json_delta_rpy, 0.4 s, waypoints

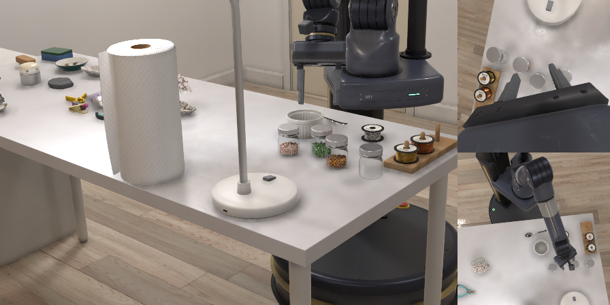R 535 -218 139, 41 -10 -91, -21 -98 1, 62. Camera 2070 -439 636, -93 1 -37, 4 100 -5

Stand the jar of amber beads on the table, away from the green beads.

{"arm": {"position": {"x": 20.6, "y": 34.2, "z": -39.4}, "rotation": {"roll": 0.2, "pitch": -0.1, "yaw": 5.7}, "grip": 0.67}}
